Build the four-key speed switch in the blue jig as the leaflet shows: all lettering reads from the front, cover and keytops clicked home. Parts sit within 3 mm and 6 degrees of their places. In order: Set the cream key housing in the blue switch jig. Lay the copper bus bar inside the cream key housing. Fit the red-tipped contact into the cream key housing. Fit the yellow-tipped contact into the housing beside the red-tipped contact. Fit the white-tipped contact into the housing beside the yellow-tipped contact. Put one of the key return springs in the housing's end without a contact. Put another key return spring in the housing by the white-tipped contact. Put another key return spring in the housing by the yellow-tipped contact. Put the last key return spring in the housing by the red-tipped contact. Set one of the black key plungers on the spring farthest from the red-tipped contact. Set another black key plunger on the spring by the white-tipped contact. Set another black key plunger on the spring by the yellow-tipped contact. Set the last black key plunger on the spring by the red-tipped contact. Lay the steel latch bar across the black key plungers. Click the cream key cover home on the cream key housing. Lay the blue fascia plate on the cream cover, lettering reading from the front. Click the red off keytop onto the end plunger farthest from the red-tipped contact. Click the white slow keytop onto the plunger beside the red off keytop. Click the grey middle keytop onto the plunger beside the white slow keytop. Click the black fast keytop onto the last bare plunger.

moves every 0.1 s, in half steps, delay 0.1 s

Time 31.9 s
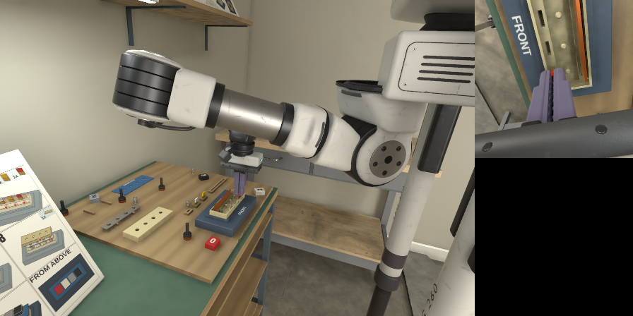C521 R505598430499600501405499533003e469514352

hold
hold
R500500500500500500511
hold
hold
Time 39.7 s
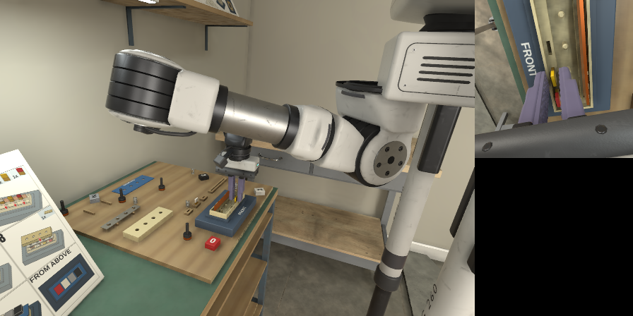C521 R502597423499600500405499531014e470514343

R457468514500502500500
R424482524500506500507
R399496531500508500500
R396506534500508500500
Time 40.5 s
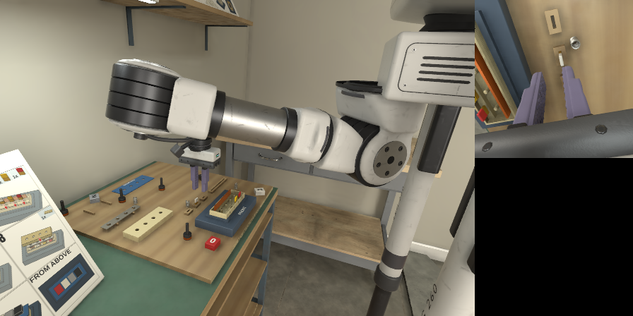C521 R474597432500600501408499538021e469518344

R496520501
R500512500
hold
hold
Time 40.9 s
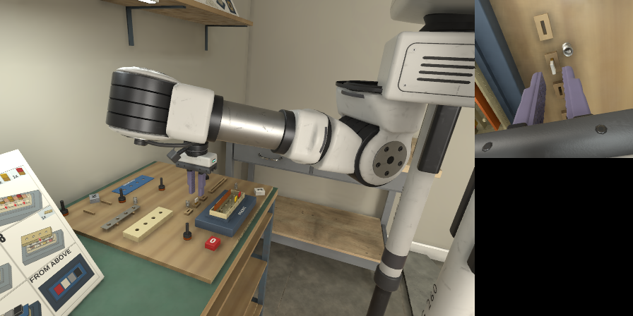C521 R473600432499600501408499539021e469519345

hold
R500506500
R500512500
R500520500
R500524500500502500500
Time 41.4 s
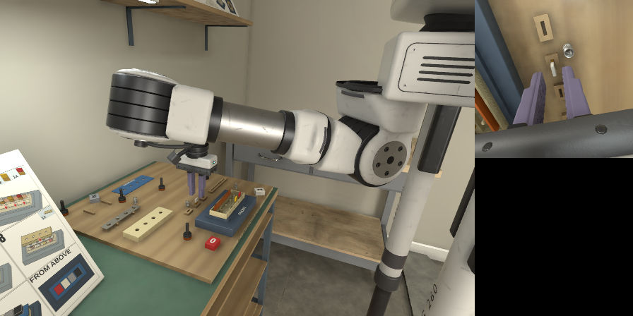C521 R473602432499600501408499539021e469520345

R500520500
R500512500
hold
hold
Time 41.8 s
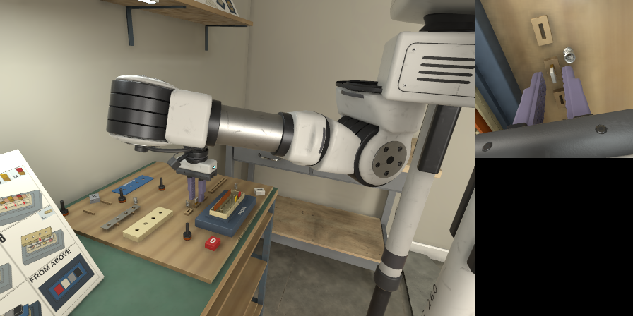C521 R473605432499600501408499539021e468522345

R500500500500500500479
R500502500
hold
hold
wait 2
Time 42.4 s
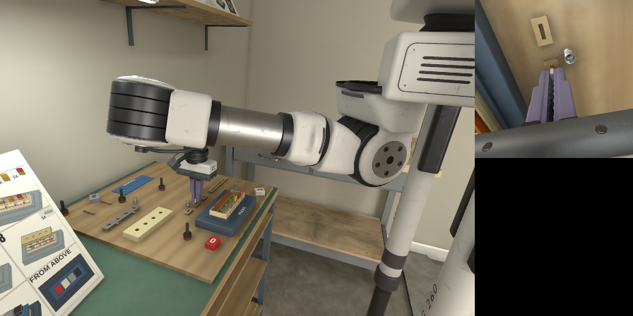C521 R473605432499600501408499540003e468522345

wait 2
R500482500
R502460499
R511430494
R524414485500498500500
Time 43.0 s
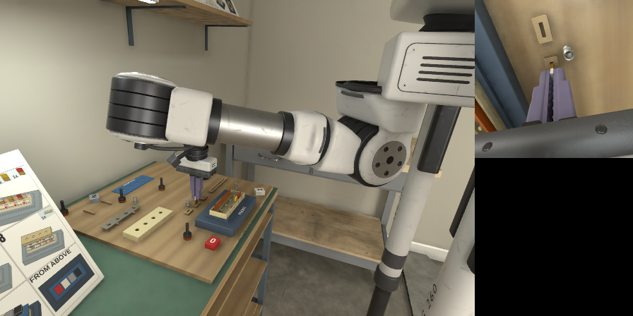C521 R473600432499600501408499540003e469518344

R553424470
R578446454499498498500
R596466444499498498500
R596482444
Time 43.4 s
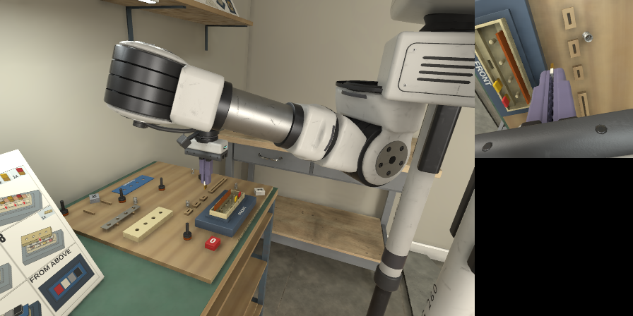C521 R485586425499600501408499538003e473509336

R578516454499498498500
R553544470
R526550484
R509536495
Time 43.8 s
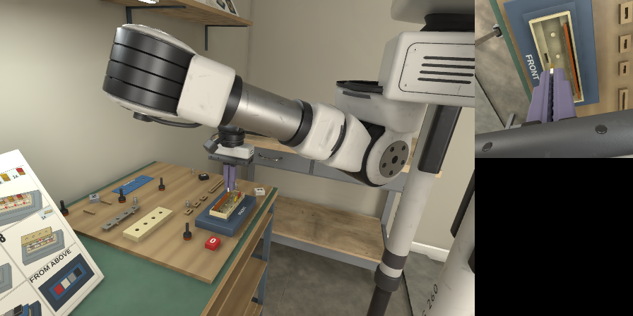C521 R499590417499600500407499537003e474509334

R502522499
R500512500
hold
hold
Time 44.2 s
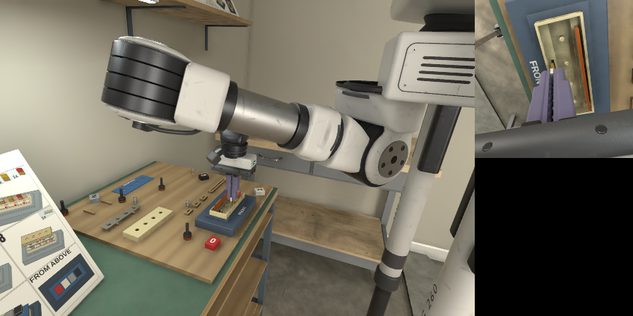C521 R500594417500600500407500537003e473511335

hold
R500504500
R500508500
R501510502
R501512502500498500500
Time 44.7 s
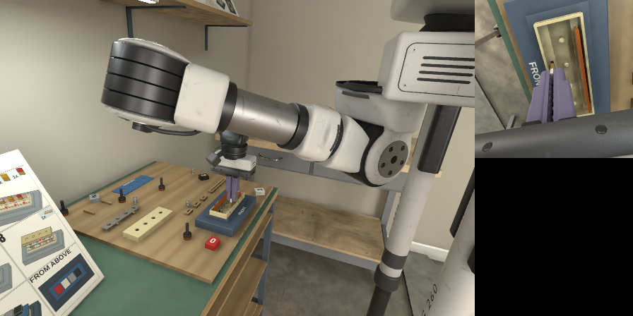C521 R500595417499600500407499537003e473511335

R500514500500492500500
R500514500500488500500
R500510500501490502500
hold
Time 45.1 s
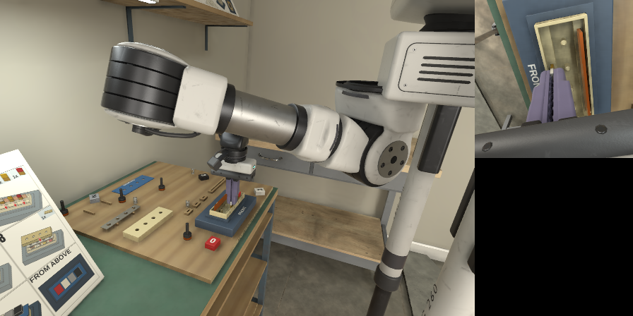C521 R500598417499600500405499532003e473512336

R500502500500500500500
hold
hold
R500502500500500500511
